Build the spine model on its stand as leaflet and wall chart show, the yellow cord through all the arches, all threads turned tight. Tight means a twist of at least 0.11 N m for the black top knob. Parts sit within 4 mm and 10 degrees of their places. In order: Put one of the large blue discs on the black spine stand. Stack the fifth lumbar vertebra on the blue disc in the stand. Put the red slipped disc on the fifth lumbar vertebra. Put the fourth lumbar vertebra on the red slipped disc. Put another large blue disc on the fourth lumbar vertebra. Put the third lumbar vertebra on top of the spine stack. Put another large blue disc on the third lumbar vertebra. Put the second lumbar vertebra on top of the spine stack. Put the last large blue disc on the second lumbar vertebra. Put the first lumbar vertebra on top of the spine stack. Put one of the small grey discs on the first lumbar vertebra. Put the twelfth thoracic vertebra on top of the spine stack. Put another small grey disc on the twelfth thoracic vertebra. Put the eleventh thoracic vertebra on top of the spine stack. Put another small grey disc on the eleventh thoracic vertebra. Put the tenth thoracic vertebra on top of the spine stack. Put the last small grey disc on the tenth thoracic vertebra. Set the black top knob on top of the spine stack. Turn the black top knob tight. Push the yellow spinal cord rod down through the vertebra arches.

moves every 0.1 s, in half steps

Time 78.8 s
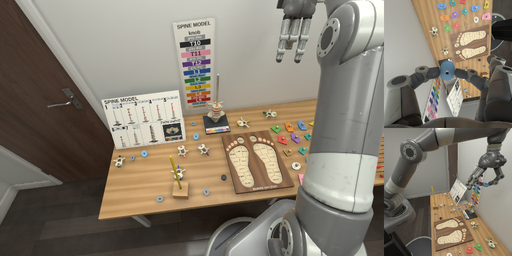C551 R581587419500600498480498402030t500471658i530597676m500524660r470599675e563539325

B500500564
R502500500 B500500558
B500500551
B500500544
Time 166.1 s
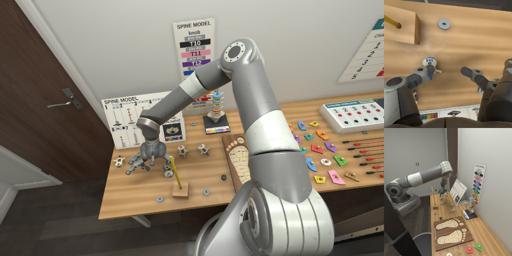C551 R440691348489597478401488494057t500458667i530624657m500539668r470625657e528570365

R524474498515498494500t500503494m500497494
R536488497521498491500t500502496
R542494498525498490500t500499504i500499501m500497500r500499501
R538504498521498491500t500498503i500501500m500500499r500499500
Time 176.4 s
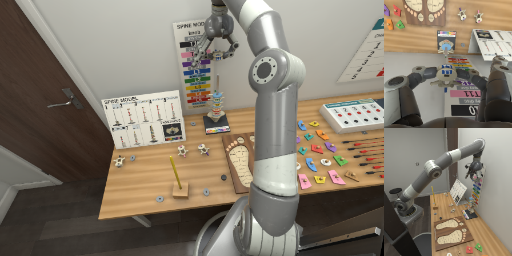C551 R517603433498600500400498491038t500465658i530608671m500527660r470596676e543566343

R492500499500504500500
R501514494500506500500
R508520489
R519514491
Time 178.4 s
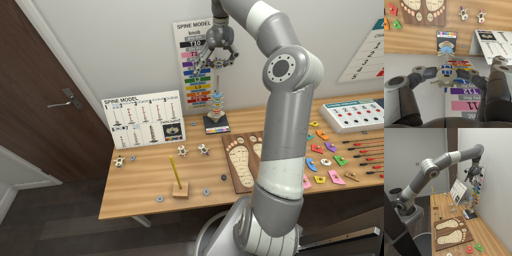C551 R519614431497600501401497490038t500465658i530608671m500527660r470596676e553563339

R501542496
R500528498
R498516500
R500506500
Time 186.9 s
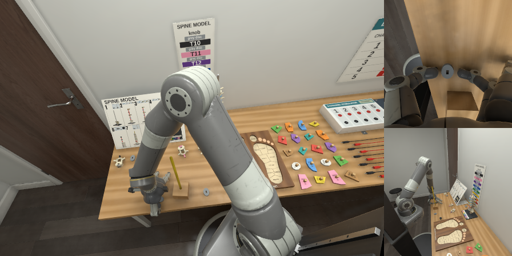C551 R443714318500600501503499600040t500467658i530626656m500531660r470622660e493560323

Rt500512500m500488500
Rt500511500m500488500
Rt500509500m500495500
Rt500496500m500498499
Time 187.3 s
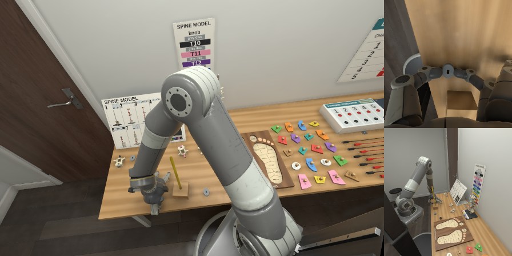C551 R443714318500600501503499600023t500477659i530625657m500523661r470622660e494560323

Rt500497498i500496503m500495497r500499500
Ri500491507m500493496r500494505
Rt500502498m500492497r500492506
R500498498i500492506m500494498r500493506
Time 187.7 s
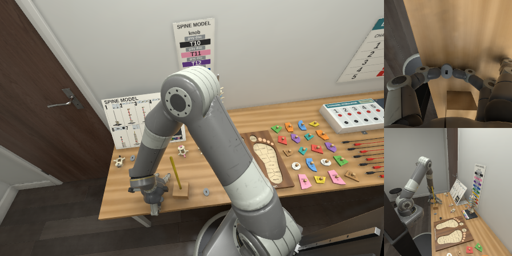C551 R443714318500600502503498600023t500473657i530617663m500519659r470616665e493560323

R500498498t500504499i500492506m500496499r500493505
R500498498i500492505
R500496500i500492505r500497502
R500486500i500492505r500497502
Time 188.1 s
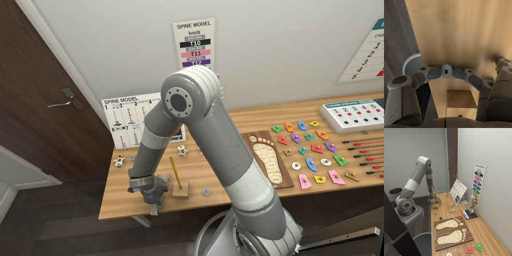C551 R443713318501600502503498600022t500474657i530609668m500519659r470611668e494560322

R500470500t500504499i500492505m500495499r500496503
R500444502500502502500i500492505r500495503
R501418504500504500500i500492504e559458479
R501394506498506500500e572452469
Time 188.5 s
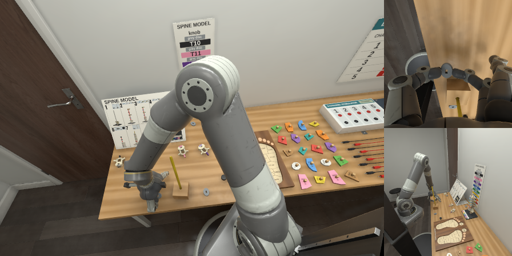C551 R443701318500600503505498600021t500474658i530601674m500519660r470606671e502553319

R500378512498510500500t500505498i500495502r500496502e576448452
R500370516500514498500i500497502r500495503e572450441
R499368522498520498500
R501370530498528498500t500504498i500498501r500496502
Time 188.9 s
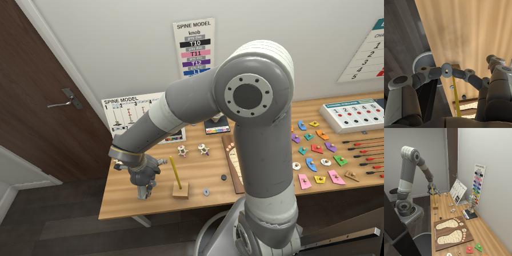C551 R443670323499600502518498598021t500475658i530596676m500519660r470601674e518542305

R500372538498534498500
R499376549498542498500
R501382561498552498500r500498501
R501388575498564498500
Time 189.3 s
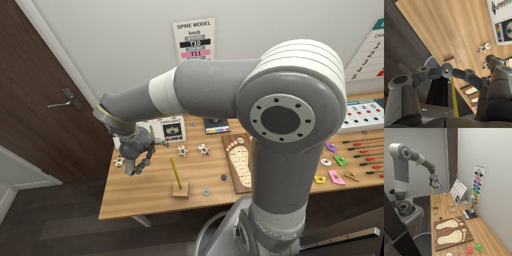C551 R443646332500600502546498589021t500475658i530594676m500519660r470599675e524537292

R503396585500574498500
R505408598500582498500
R508420606498588498500e494514554
R513430615500590500500e492518564
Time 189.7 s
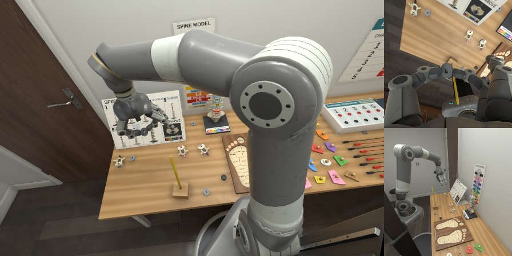C551 R444625352501600500588499547021t500475658i530594676m500519660r470598675e524538297

R520436620500592500500
R528444619500588500500
R536454620500584498500
R551464620500580498500
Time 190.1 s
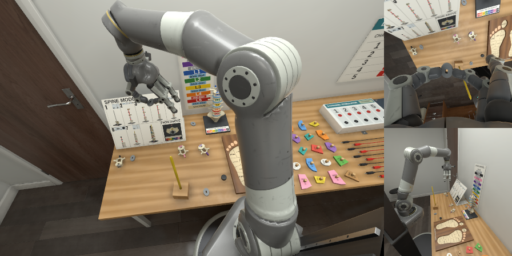C551 R451612381501600499597499475021t500475658i530594676m500519660r470598675e521543310

R566472615502574500500
R579478609502568500500e508526549
R590482602502566500500e513526549
R599490592500562500500
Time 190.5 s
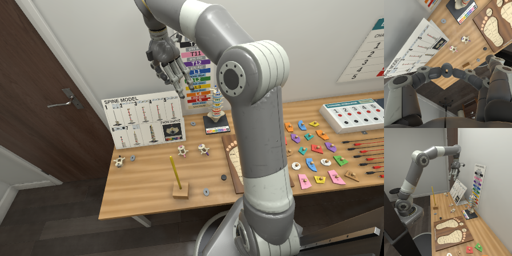C551 R467607401500600499576499435021t500475658i530594676m500519660r470598675e522549321

R606492583500560498500
R612494572502558498500
R619498563502556500500
R621500552502550500500
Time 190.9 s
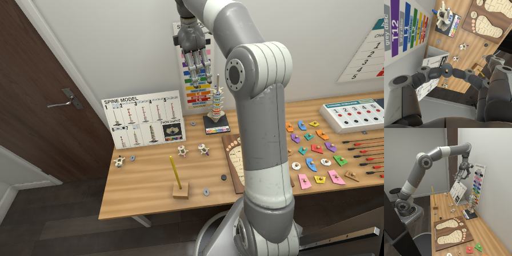C551 R495606419500600498535499406021t500475658i530594676m500519660r470598675e527553328

R616500545502544500500e537510519
R599502540500536498500e534514523
R580504536500526498500e524520527
R553502532502514500500
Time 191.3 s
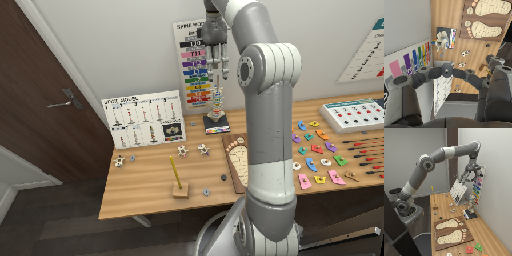C551 R513606427500600499513499401021t500475658i530594676m500519660r470598675e533556333

R532502523500506500500
R514500514500502498500
hold
hold
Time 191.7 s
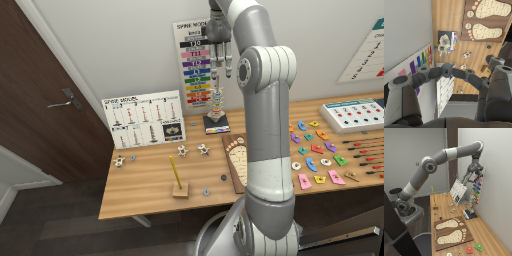C551 R518607431500600498510498401021t500475658i530594676m500519660r470598675e534559336

hold
hold
R500500500
hold
R502502500502500500500
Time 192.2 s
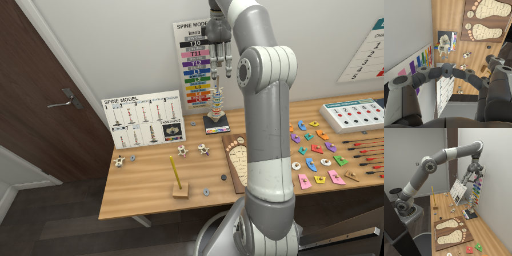C551 R518607430500600499510499401021t500475658i530594676m500519660r470598675e534559336

R504510501506502501500
R506520499512504502500
R510536497518504501500
R509548495522504501500
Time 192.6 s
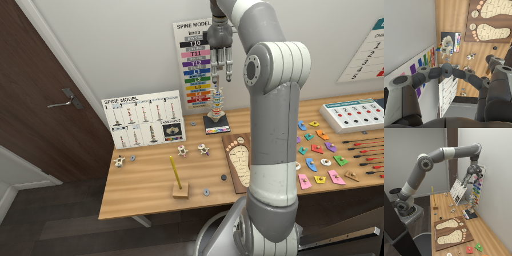C551 R519612431500600507508507401021t500475658i530594676m500519660r470598676e537553329

R506550497516502502500
R502542498509500503500
R502530500
R500516500
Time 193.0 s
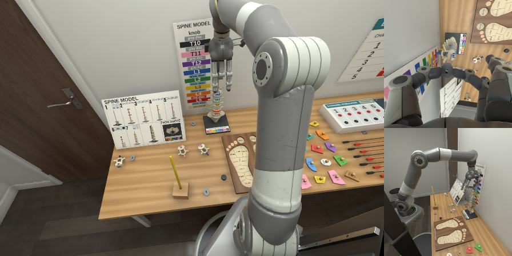C551 R520621430499599515507515401021t500475658i530594676m500519660r470598676e539549323

R500506498
hold
R500500500
hold
R500502500
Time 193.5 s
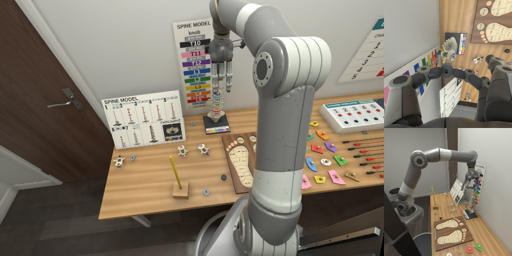C551 R520622430499599515507515401021t500475658i530594676m500519660r470598676e539549323

R500510500
R500518500
R500522500501500504500
R500526500500498510500
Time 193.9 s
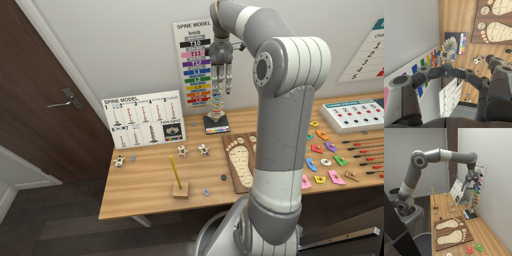C551 R520624430498599515507515401021t500475658i530594676m500519660r470598676e539549323

R502534500499494520500
R502540500499490531500
R502544500498490539500e558514511
R500544500498490543500
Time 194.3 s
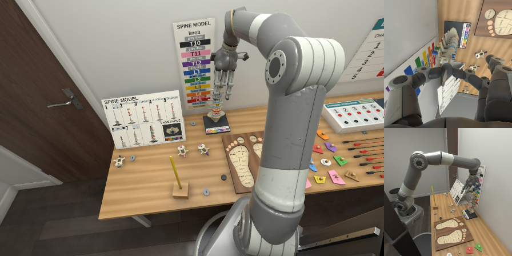C551 R519634430476596513509515402021t500475658i530594676m500519660r470598676e547551325

R500542500498488543500
R498540498498490539500
R498534500499492531500
R500528500499494522500
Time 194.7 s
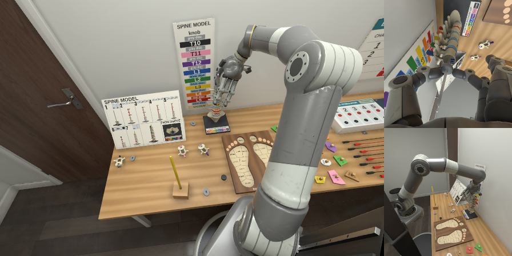C551 R519642430450586509512517402021t500475658i530594676m500519660r470598676e559556329

R500522500500496512500
R498518500
hold
hold
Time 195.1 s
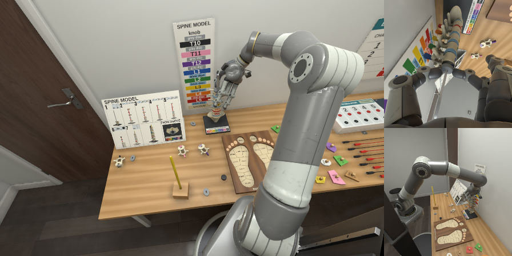C551 R519645430445583508513517402021t500475658i530594676m500519660r470598676e562559331

Rr500499500
R498502500t500502499m500497499
R498502502t500499500m500500501r500501500
Rt500498500m500502500r500501500
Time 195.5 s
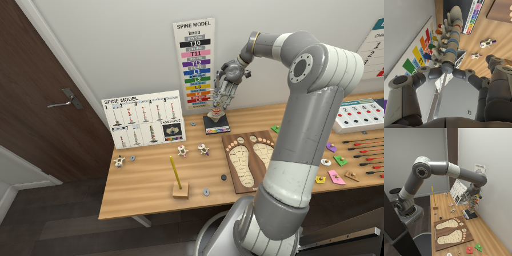C551 R519645430445583508513517402022t500475658i530594676m500520660r470597676e562559331

R500502502t500497500m500503500
Rt500495500m500504499
Rt500494500i500510495m500509499r500509495
Rt500496500i500519490r500515491
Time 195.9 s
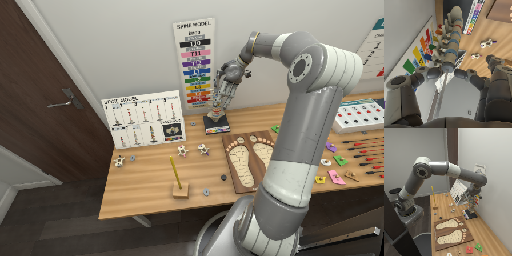C551 R519646431445583508513517402031t500471657i530596676m500524660r470599675e562559331

Ri500520488m500505500r500515491
R502498500t500498500i500516489m500502500r500513491
R512492502t500493502i500511491m500507502r500510492
R527482502i500509493r500509492
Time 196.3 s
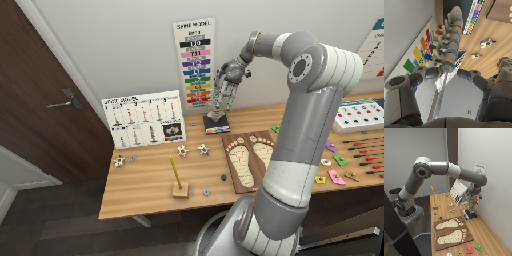C551 R520645431446584508513517402040t500467658i530618662m500531660r470616664e562559331

R545470493500496498500t500495502i500506495m500505502r500509492
R559462479497488492500r500509492
R558468453495472483500r500505496e506490485
R545484424496456474500i500503497r500505496e496480476
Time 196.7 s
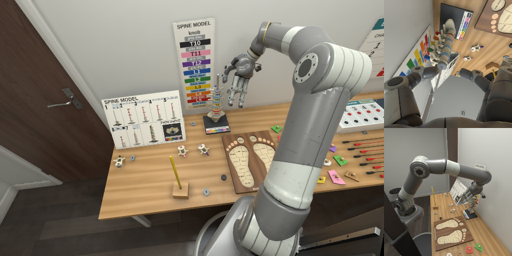C551 R531638426451587501524515404050t500462659i530622660m500536662r470622659e563557328

R526510407497442470500r500503497e483472470
R509534400499432470500e473472472
R490558408502424471500e470478478
R476574419504420473500r500503497e470484486
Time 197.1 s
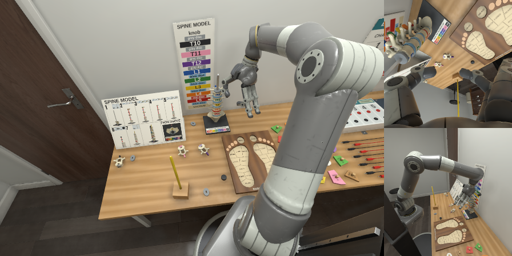C551 R535645405474595484568507427050t500462660i530622659m500536662r470622659e559551321

R458586434506416475500e467488497
R443592446509414478500e466494505
R427596460511416482500e466502515
R419598470514420486500e465508524
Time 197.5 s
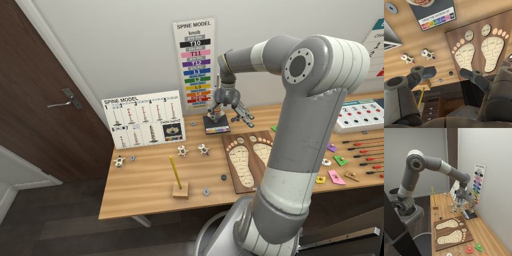C551 R524665393501599484598496483050t500462660i530622659m500536662r470622659e552550322

R414598477515424490500e464514530
R412598479515428494500e463520536
R419590484516436496500e465522536
R427582487514444498500
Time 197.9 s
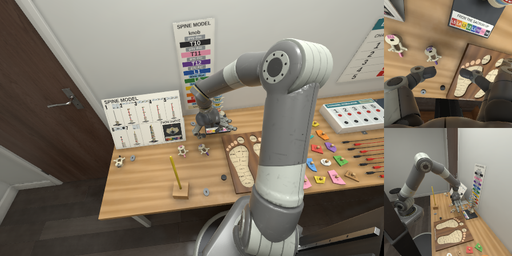C551 R506686389513599498593489535050t500462660i530622659m500536662r470622659e544555331

R442570489512456500500
R456556492510468502500
R473540494507480503500
R488526498502490502500
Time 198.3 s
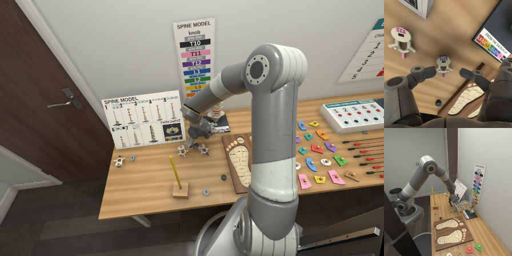C551 R496699388512599507580486558050t500462660i530622659m500536662r470622659e538559336

R494514499
hold
hold
hold
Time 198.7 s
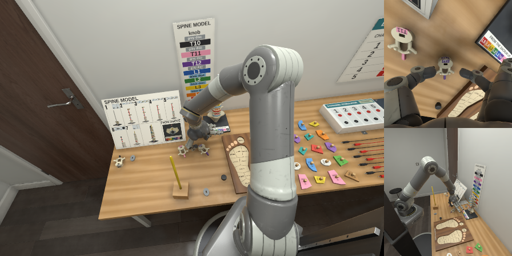C551 R496701388511599508580486559050t500462660i530622659m500536662r470622659e538560337

R500514500
R500530500
R500542500e493522523
R500544498e492524526
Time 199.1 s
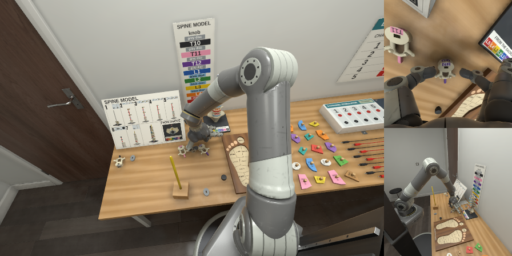C551 R496705388511599508580486559050t500462660i530622659m500536662r470622659e537563340

R500536498502502500500e493520519
R498522500e494512511
hold
R500500500
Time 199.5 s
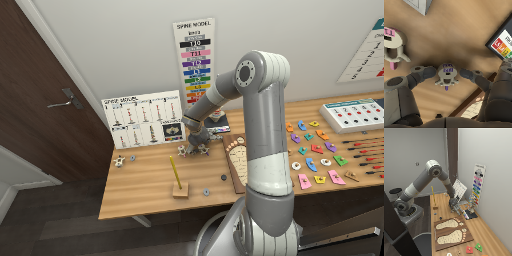C551 R495712387512599508580486558050t500462660i530622659m500536662r470622659e535566344

hold
hold
R500502500t500504498i500502498m500496498r500502498
Rt500512498m500488498
R500502500
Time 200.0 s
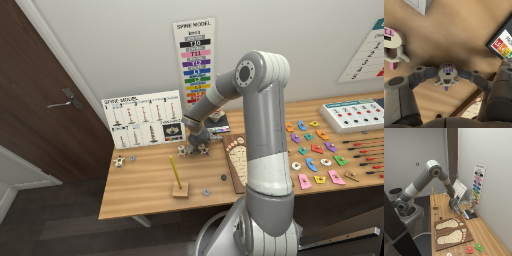C551 R495712387511599508580486558043t500466659i530622660m500532661r470621660e535566344

R500502500i500503497m500489499r500503497
Rt500503499m500497498
Rt500505498i500501499m500493497r500501499
Rt500507497i500496503m500489495r500497503
Ri500493505r500493505
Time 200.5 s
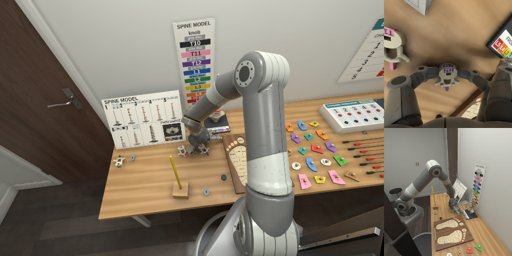C551 R495712387511599508580486558037t500470658i530616664m500529660r470618663e535566344

Ri500493506r500492506
R500498500500498500500i500496503r500492506
R502486502500494500500i500498501r500492505
R503470504500488500500
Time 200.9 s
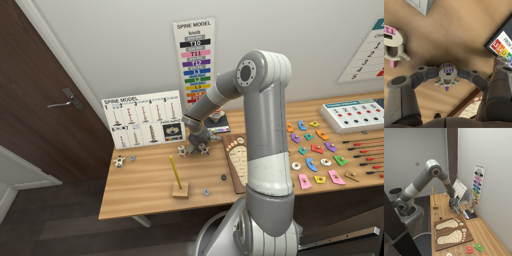C551 R496711388511599508579486560036t500470658i530610669m500529660r470610669e536565343

R503446508500474500500t500507497i500497502
R506426511500458500500i500495503r500494503
R510412515500444500500r500493504e548460454
R511406517498436500500e553464451
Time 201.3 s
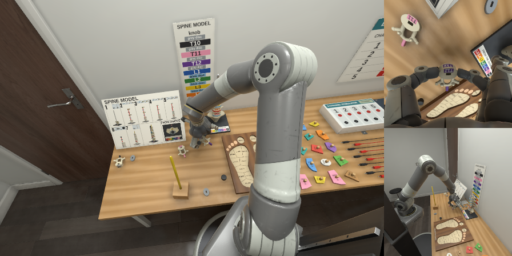C551 R497693390507599512552486584036t500470658i530604672m500529660r470601674e543558335

R513406520498434500500i500497501r500494503e549468452
R511408521498434500500e546474455
R511408521500436500500i500497501e544480459
R511410521500436500500i500495502r500498501
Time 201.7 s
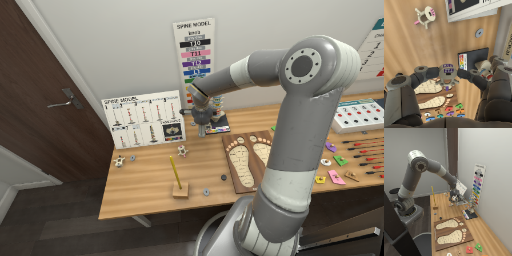C551 R499673395501599515505485599036t500470658i530601674m500529660r470597676e553551324

R511412521498436500500e546494473
R512410525498434500500i500494502r500498500e550502480
R514408526498432500500e544506485
R514408526498432498500e535508493
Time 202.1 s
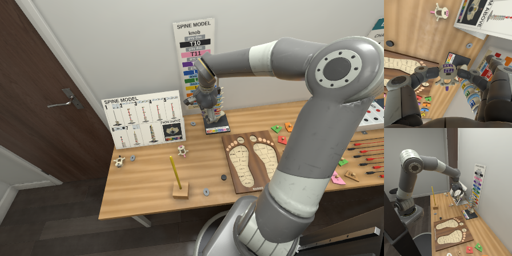C551 R502653400494599513456486588036t500470658i530594676m500529660r470594676e563550318

R512410528500434498500e531510501
R515410534498436500500
R518410538498436500500
R518412540498436500500
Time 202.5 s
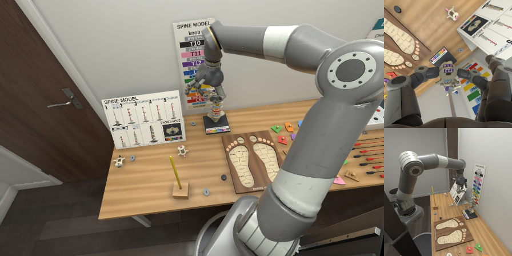C551 R506633407488599509418486556036t500470658i530594676m500529660r470594676e568552319

R518412542498436500500
R519414544500438500500
R519418544500442498500e485526545
R523424547500446498500e471528551
